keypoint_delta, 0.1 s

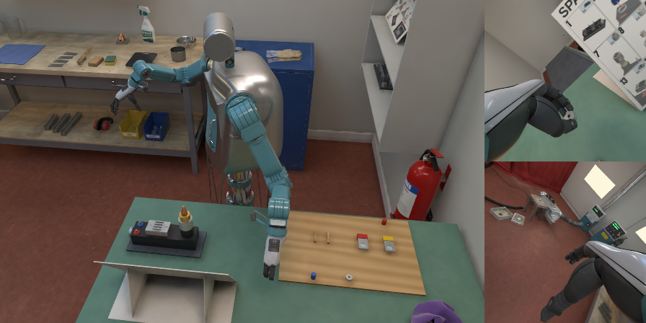R -566 1034 1642, 0 100 0, -97 0 -25, 96, tips 15 -12 123, 21 106 124, 4 106 125. L 78 1147 808, 1 100 -1, 14 0 99, 15, tips 16 -31 124, 24 -61 125, 7 -61 125. Base. Camera 1283, -1 64 77, 100 1 0

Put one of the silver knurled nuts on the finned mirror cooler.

R500500500 L451491525499499487496499517t501487496i498508497m500506497 B500500500
